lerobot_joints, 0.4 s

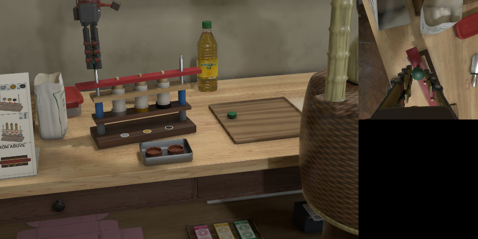R joints -40 58 10 41 0 71 -24, 662 521 273, -1 -1 -100, 90 -45 -1, 32. Torso joints 329. Camera -885 1019 742, 82 -42 -39, -46 -89 -3
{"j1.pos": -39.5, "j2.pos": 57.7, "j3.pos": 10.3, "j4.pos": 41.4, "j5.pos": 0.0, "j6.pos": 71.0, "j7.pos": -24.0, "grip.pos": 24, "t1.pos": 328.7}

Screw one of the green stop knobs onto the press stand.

{"j1.pos": -39.6, "j2.pos": 57.7, "j3.pos": 10.5, "j4.pos": 41.6, "j5.pos": -0.1, "j6.pos": 70.2, "j7.pos": 32.3, "grip.pos": 18, "t1.pos": 328.6}
